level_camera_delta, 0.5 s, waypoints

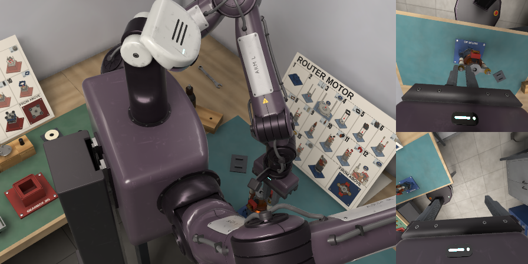R 387 810 320, 0 100 0, 39 0 -92, 110. L 187 1087 724, 0 100 0, -66 0 75, 18. Base. Camera 1269, 0 75 66, 100 0 0

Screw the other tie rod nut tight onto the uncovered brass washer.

R501500500500500500500 L501500500500373500500 B499499500
